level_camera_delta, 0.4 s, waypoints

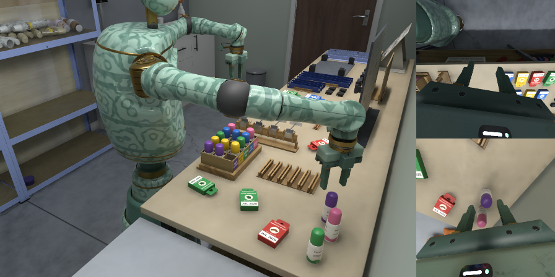R 344 558 758, 1 100 3, 97 -1 23, 50. L 128 507 1565, 0 100 2, 71 -2 71, 50. Base. Camera 697, -1 48 88, 100 2 0

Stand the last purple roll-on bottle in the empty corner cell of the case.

R502555494499500499500 L500500500 B500500500
